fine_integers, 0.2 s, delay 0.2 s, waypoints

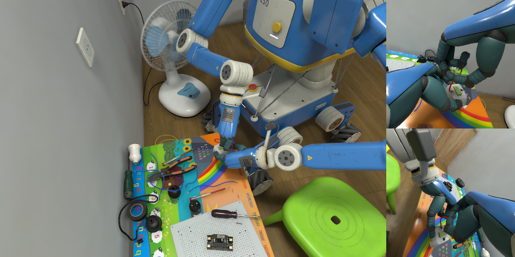R 380 180 306, 7 -1 -100, 71 70 4, 0, tips 18 40 107, 19 51 109, 6 45 63. L 387 166 263, 3 -82 -57, -100 -4 0, 26, tips 15 -18 124, 15 -73 125, 6 -45 63. Base. Camera 609 566 950, -20 -60 -77, -90 43 -11
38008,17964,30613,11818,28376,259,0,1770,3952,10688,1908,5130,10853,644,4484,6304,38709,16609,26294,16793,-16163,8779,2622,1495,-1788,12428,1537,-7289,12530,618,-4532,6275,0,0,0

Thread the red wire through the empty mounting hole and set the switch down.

37546,16609,30525,12186,29174,747,0,1798,4450,10418,1974,4580,10513,644,4486,6294,38682,16654,26271,16793,-16165,8779,1131,1559,-3030,12233,1654,-6157,12317,620,-4444,6268,-101,0,1
